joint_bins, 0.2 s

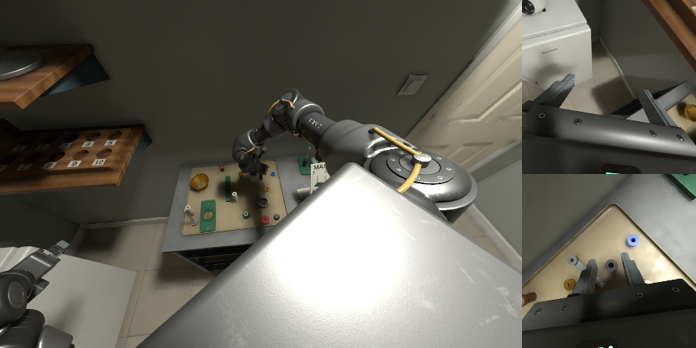R joints 74 29 -124 79 -63 -36 33, 535 -413 84, 24 -49 -84, -90 -44 0, 42. L joints 12 1 11 135 -27 -103 29, 512 324 338, 69 21 -69, 29 -96 0, 110. Torso joints 944. Base. Head -41 54. Camera 106 -47 810, 45 -38 -81, -65 -76 0

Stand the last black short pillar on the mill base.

123 125 127 119 134 128 123 97 128 128 128 128 128 128 128 255 128 128 128 128 128 128
